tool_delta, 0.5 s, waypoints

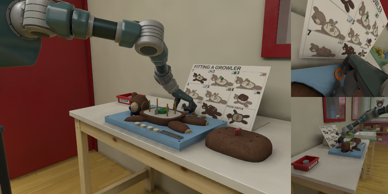R 185 310 1059, 0 100 -1, 100 0 5, 28, tips 16 17 107, 16 77 107, 6 44 74, -10 40 66, -22 39 60. Base. Camera 308, 0 20 98, 100 2 0

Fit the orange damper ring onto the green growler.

R500500500501500500490t501506500i501491501m500500500r500500500l500500500 B501500500
